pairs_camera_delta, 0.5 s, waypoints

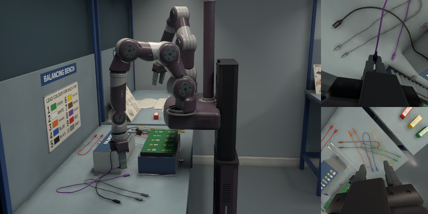R -17 -152 2128, -17 90 39, 67 -19 72, 50. L -161 250 1482, 8 96 27, -30 -24 92, 10. Base. Camera 696, -2 -97 -24

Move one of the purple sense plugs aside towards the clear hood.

R: position x=+0 y=+0 z=-1 rotation rx=+0.1 ry=+0.0 rz=-0.1 | L: position x=-35 y=+45 z=-154 rotation rx=+0.0 ry=+23.8 rz=+6.0 grip=-10 | base forward=+0 left=+0 turn_left=+0.0
